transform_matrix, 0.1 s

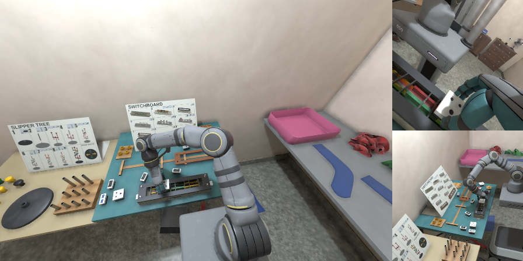R 308 246 89, 0 -17 -99, -100 0 0, 41, tips 13 13 105, 17 66 105, 3 67 105. Base. Head -10 44. Camera 21 145 694, 71 -12 -69, -17 -98 0
matrix: 0.004 -1.000 0.004 0.308 -0.985 -0.005 -0.170 0.246 0.170 -0.003 -0.985 0.089; gripper: 0.041; thumb: 0.013 0.013 0.105; index: 0.017 0.066 0.105; middle: 0.003 0.067 0.105
base: 0.000 0.000 0.000
head: -0.173 0.766

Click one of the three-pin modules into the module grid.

matrix: 0.013 -1.000 0.004 0.309 -0.984 -0.014 -0.179 0.246 0.179 -0.002 -0.984 0.081; gripper: 0.026; thumb: 0.016 0.048 0.093; index: 0.017 0.042 0.099; middle: 0.004 0.054 0.102
